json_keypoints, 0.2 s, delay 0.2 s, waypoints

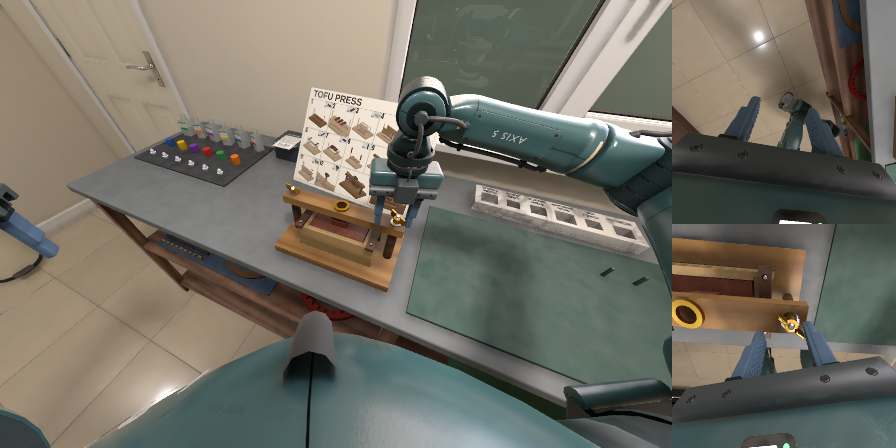R 416 -146 161, -1 0 -100, -19 -98 0, 49. L 328 429 218, -1 -1 -100, 42 -91 0, 60. Base. Camera 109 -7 477, 69 -6 -72, -8 -100 0
{"right": {"points": [417.1, -145.7, 281.3, 422.9, -111.9, 161.2, 409.8, -179.5, 161.3]}, "left": {"points": [328.9, 429.7, 338.2, 345.2, 392.9, 218.3, 311.4, 464.9, 218.0]}, "base": [0.0, 0.0, 0.000]}

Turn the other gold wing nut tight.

{"right": {"points": [413.8, -114.6, 281.3, 420.3, -81.7, 161.0, 407.3, -149.2, 161.5]}, "left": {"points": [329.7, 428.8, 337.9, 345.4, 392.0, 218.0, 311.9, 464.2, 217.9]}, "base": [-0.2, -0.1, 0.000]}
